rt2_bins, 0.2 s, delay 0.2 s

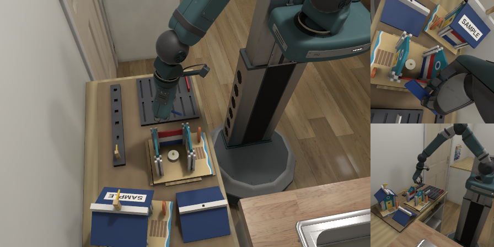R 215 -495 1065, -46 11 -88, 74 -51 -45, 3, tips 15 37 124, 21 55 125, 4 56 125. Base. Camera 716 -543 1741, -54 11 -83, 19 98 1

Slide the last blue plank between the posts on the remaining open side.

0 155 128 140 134 133 156 255 128 128 128 128 128 128 128 128 128 128 128 128
